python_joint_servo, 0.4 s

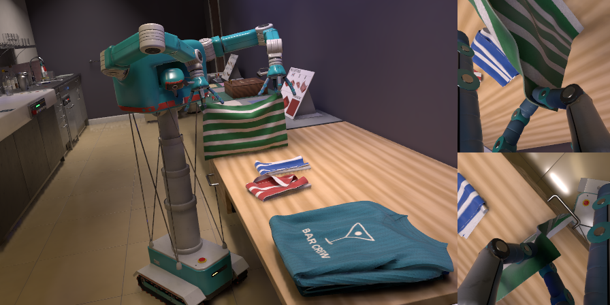R joints 104 27 -90 122 83 -82 -27, 327 -38 1048, 30 -11 -95, -76 57 -30, 0, tips 0 -4 119, 83 0 119, 0 4 120, -79 0 121. L joints 85 65 -84 99 98 -60 14, 520 232 1057, 20 -26 -94, -78 54 -32, 0, tips 0 8 121, 83 0 119, 0 -2 117, -76 0 122. Torso joints 530. Base. Camera 1643 -1223 1357, -68 67 -29, 72 69 -11
right.servo_j([1.822, 0.464, -1.567, 2.129, 1.447, -1.435, -0.467])
right.gripper.move(0.000)
right.move_thumb(0.000, -0.004, 0.119)
right.move_index(0.083, 0.000, 0.119)
right.move_middle(0.000, 0.004, 0.120)
right.move_ring(-0.079, 0.000, 0.121)
left.servo_j([1.478, 1.140, -1.465, 1.730, 1.713, -1.046, 0.247])
left.gripper.move(0.000)
left.move_thumb(0.000, 0.008, 0.121)
left.move_index(0.083, 0.000, 0.119)
left.move_middle(0.000, -0.002, 0.117)
left.move_ring(-0.076, 0.000, 0.122)
torso.move(0.530)
base.move(0.000, 0.000, 0.000)

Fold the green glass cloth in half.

right.servo_j([1.766, 0.517, -1.624, 2.108, 1.373, -1.396, -0.534])
right.move_thumb(0.000, 0.016, 0.103)
right.move_index(0.085, 0.000, 0.117)
right.move_middle(0.000, -0.027, 0.090)
left.servo_j([1.454, 1.024, -1.469, 1.597, 1.693, -1.029, 0.223])
left.move_thumb(0.000, -0.015, 0.103)
left.move_index(0.085, 0.000, 0.118)
left.move_middle(0.000, 0.023, 0.092)
left.move_ring(-0.075, 0.000, 0.122)
